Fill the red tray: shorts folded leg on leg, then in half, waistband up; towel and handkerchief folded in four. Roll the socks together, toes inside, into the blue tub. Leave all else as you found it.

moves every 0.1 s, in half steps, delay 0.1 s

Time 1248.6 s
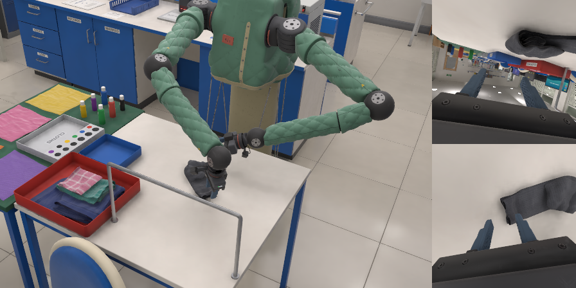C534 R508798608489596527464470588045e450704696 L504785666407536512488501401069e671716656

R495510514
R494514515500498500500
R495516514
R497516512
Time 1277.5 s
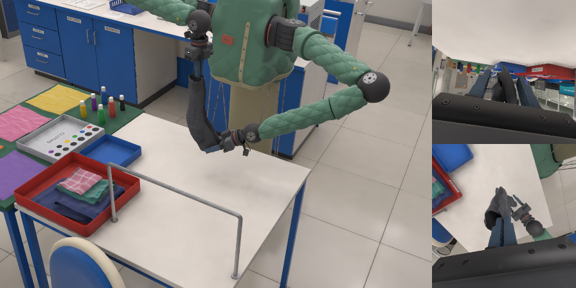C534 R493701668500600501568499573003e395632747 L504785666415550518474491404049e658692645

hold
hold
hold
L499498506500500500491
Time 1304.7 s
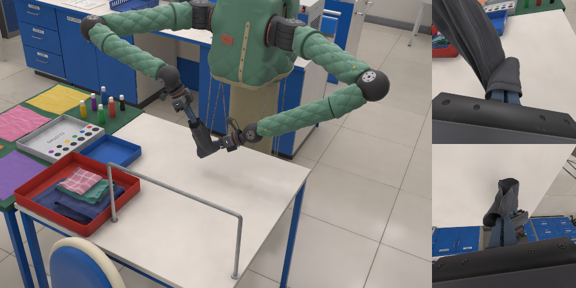C534 R490751663549586490520500598003e373688756 L504785666416550518541538583003e657691645

Le485494494
Le484496492
L500498503500498500500
hold
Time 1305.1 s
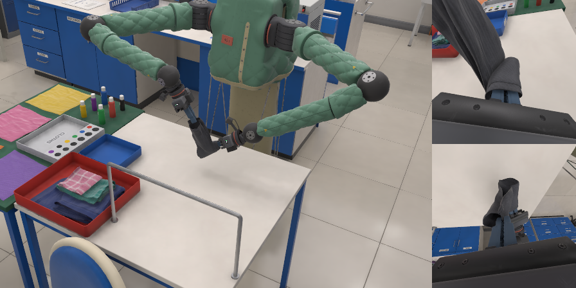C534 R490750663549586490520500598003e373688756 L504785666415550518540538583003e658691645

hold
hold
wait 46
L498496504503500500500
R500500503 L498496504509494498500
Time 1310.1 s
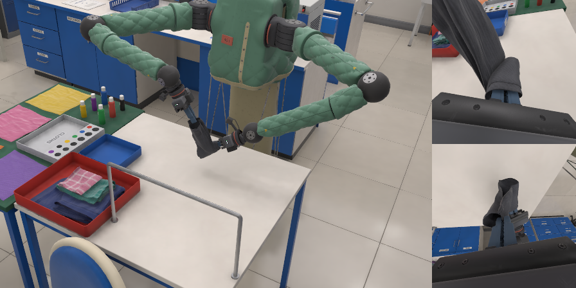C534 R490750663549586490520500598003e373688756 L504785666415550518540538583003e657691645

R501502504 L498498504519488496500
R502506503 L501500504532480493500
R504506502 L498498504543476491500
R504508502 L498498507546474491500
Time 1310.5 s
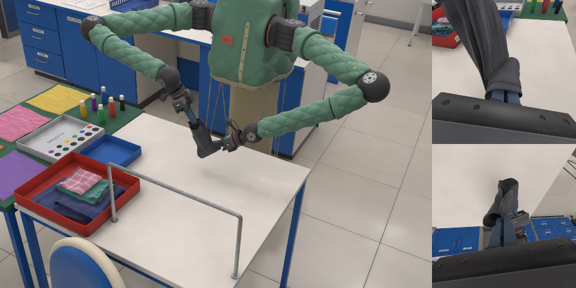C534 R491752663549586490520500598003e373689756 L504785666416550519528512595003e657691645

R501508502 L496498508544474492500
R501506502 L497498510532480493500
L496496508519488496500e450452480
R500498503 L497498510513494498500e439438475
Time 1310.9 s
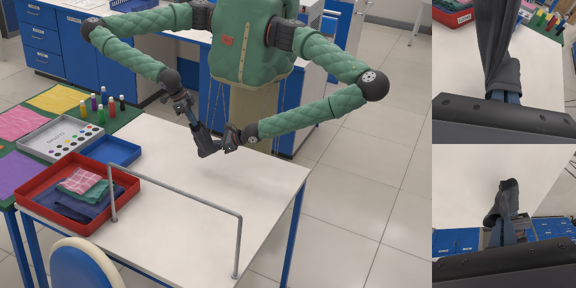C534 R491754663549587490520500598003e373690755 L504785666415550519517491598003e655688644

R498498504 L496498508510494497500e441444477
R500500503 L496498508510492497500e451460481
L493500510510492497500e474496489
R501498502 L490498513510492497500
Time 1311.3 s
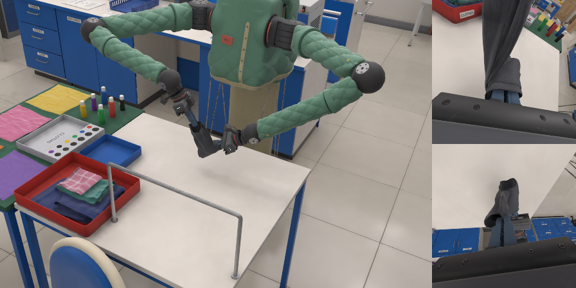C534 R491755663549586490520500598003e373690755 L504785666415550518511484598003e650681642

L497498510512492496500
R502502503 L502494503521488495500
R502506503 L504496502534480492500
R504508502 L502498503544474492500e540576517
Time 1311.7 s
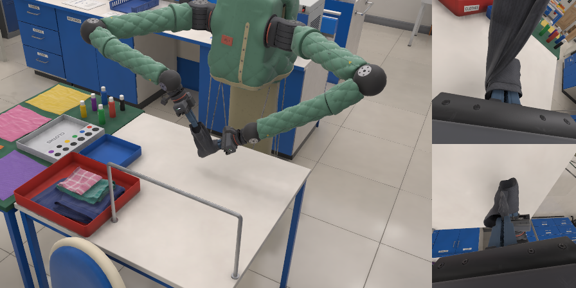C534 R492756663549586490520500598003e374691754 L504785666416551518501468595003e656689644

R503508500 L499496506548472491500
R500508503 L493496508552468489500
R500510503499500498500 L495498506550470490500
R501508502 L498496504546472491500
